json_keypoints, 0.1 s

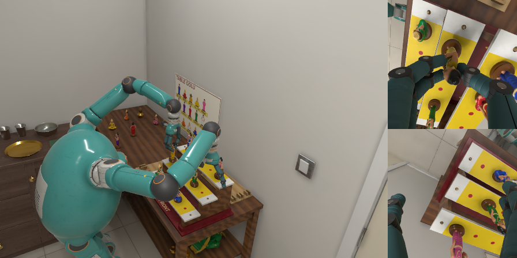R 402 -418 1139, 1 0 -100, -53 85 -1, 126, tips 0 -75 145, 12 75 146, -12 74 146. L 431 -61 1099, 1 -1 -100, 96 28 1, 10, tips 0 12 145, 12 -15 146, -12 -15 146. Base. Camera -233 -1259 1907, 49 75 -45, 85 -52 5
{"right": {"points": [400.7, -417.6, 1258.9, 440.7, -479.7, 1139.4, 363.7, -355.5, 1138.4], "thumb": [0.0, -75.2, 145.3], "index": [11.5, 74.6, 146.4], "middle": [-11.5, 74.3, 146.5]}, "left": {"points": [429.2, -59.7, 1219.3, 445.0, -56.4, 1099.5, 416.6, -64.7, 1099.2], "thumb": [0.0, 12.1, 145.1], "index": [11.5, -14.7, 146.4], "middle": [-11.5, -14.6, 146.4]}, "base": [0.0, 0.0, 0.000]}

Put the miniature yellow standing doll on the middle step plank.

{"right": {"points": [400.4, -417.6, 1259.1, 440.4, -479.7, 1139.6, 363.4, -355.5, 1138.7], "thumb": [0.0, -75.9, 144.8], "index": [11.5, 74.5, 146.5], "middle": [-11.5, 74.2, 146.5]}, "left": {"points": [438.3, -58.5, 1203.7, 450.5, -56.8, 1083.9, 431.3, -62.6, 1083.6], "thumb": [0.0, 2.2, 140.9], "index": [11.5, -8.1, 143.9], "middle": [-11.5, -6.1, 143.6]}, "base": [-0.1, -0.1, 0.000]}
